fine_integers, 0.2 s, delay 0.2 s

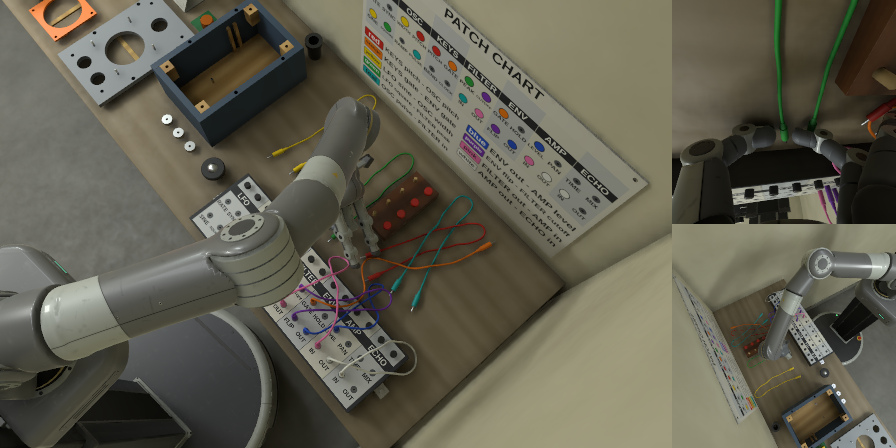R 582 -127 8, -40 -9 -91, -11 -98 14, 19, tips 0 -22 157, 30 125 157, 0 20 160, -30 125 157. Base. Camera 311 -425 1184, 23 22 -95, 66 -75 -2
58171,-12724,806,29550,-2122,-6128,1876,0,-2182,15737,3035,12476,15698,0,2024,16036,-3034,12485,15690,0,0,0

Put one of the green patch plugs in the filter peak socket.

58161,-12804,633,29514,-2163,-6142,922,0,-1781,15837,3034,12471,15708,0,1524,16036,-3034,12508,15644,0,0,-4
